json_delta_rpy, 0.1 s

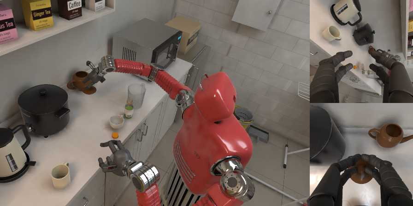R 500 -613 208, 45 -38 -81, -65 -76 -1, 0, tips 19 -7 146, 18 6 146, -18 15 146, -18 -17 147. L 473 -12 317, 41 -81 -42, -18 -52 84, 44, tips 18 30 147, 18 -30 147, -18 -30 147, -18 30 147. Camera 564 553 1080, -31 -70 -64, -95 28 16

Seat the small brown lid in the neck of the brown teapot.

{"right": {"position": {"x": 2.8, "y": -23.5, "z": 0.1}, "rotation": {"roll": 0.2, "pitch": 0.0, "yaw": -3.5}}}
